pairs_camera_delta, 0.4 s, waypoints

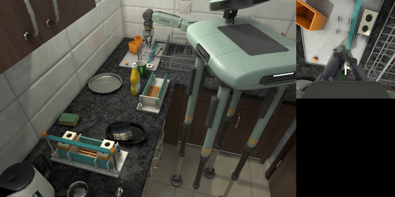R 1 -416 1683, 0 74 67, 100 3 -3, 4. Base. Camera 907, 0 -76 -65

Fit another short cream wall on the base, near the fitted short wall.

position x=+41 y=+90 z=-138 rotation rx=-0.8 ry=-18.3 rz=-16.0 grip=-4 | base forward=+0 left=+0 turn_left=+0.0
